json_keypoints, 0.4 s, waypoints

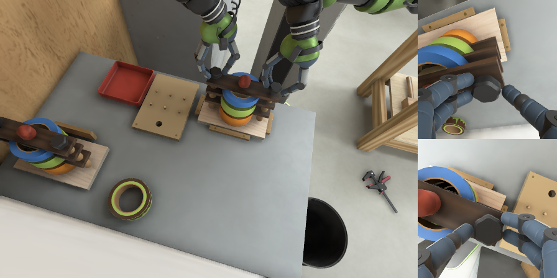R 426 -67 1014, 21 18 -96, 73 -69 3, 33, tips 0 -26 146, 12 25 146, -12 25 147. L 368 95 1015, 27 -4 -96, 6 100 -3, 33, tips 0 26 145, 12 -24 147, -12 -24 147. Base. Camera 820 149 1521, -38 -20 -91, -58 82 6
{"right": {"points": [400.8, -89.2, 1129.7, 406.2, -49.2, 1013.6, 445.0, -85.7, 1015.0], "thumb": [0.0, -25.5, 145.6], "index": [11.5, 24.6, 146.3], "middle": [-11.5, 25.1, 146.5]}, "left": {"points": [335.6, 100.0, 1130.9, 369.5, 121.4, 1014.6, 366.5, 68.1, 1016.3], "thumb": [0.0, 26.2, 145.2], "index": [11.5, -24.4, 146.8], "middle": [-11.5, -24.3, 146.6]}, "base": [0.0, 0.0, 0.000]}

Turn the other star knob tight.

{"right": {"points": [394.2, -76.5, 1129.1, 419.5, -52.8, 1013.1, 431.8, -82.3, 1014.1], "thumb": [0.0, -10.0, 140.7], "index": [11.5, 13.2, 143.4], "middle": [-11.5, 12.8, 143.5]}, "left": {"points": [341.4, 112.8, 1130.4, 375.8, 108.7, 1014.4, 361.3, 80.6, 1015.4], "thumb": [0.0, 11.2, 140.2], "index": [11.5, -11.5, 142.9], "middle": [-11.5, -11.9, 142.5]}, "base": [-0.2, 0.6, 0.000]}
